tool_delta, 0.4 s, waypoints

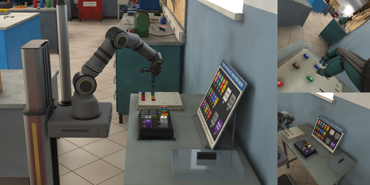R 82 639 2042, -1 100 0, 0 0 100, 16, tips 12 25 105, 20 53 105, 5 54 105. Base. Camera 681, 0 31 95, 100 -1 0

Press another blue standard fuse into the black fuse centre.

R498511526501499500499t500500499i500500500m500499500 B500500500
